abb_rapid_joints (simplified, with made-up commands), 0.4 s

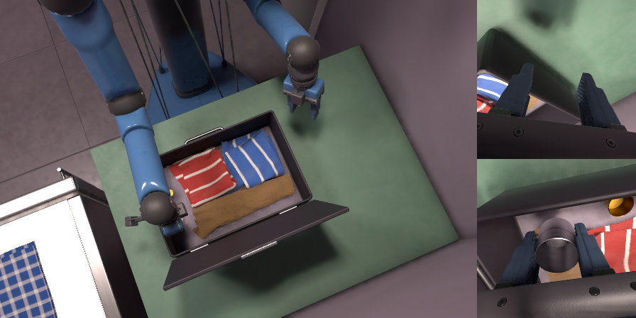R joints 1 11 101 2 -110 -92, 506 -219 115, 4 3 -100, -100 -2 -4, 43. L joints 1 -19 141 0 -102 -50, 361 219 173, 34 1 -94, 71 66 26, 54. Torso joints 717. Base. Camera 672 -101 1339, -21 8 -97, 37 93 0
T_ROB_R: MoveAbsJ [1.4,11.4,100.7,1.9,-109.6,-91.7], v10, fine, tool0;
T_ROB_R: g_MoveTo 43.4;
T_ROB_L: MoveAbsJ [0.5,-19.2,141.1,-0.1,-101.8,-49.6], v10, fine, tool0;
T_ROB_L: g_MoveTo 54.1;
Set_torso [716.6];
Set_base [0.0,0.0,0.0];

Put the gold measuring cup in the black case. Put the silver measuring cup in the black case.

T_ROB_R: MoveAbsJ [1.5,11.3,92.0,2.1,-103.2,-91.9], v150, fine, tool0;
T_ROB_R: g_MoveTo 34.5;
T_ROB_L: MoveAbsJ [0.3,-19.2,141.1,-0.4,-101.8,-49.5], v10, fine, tool0;
Set_base [0.0,-0.1,0.0];
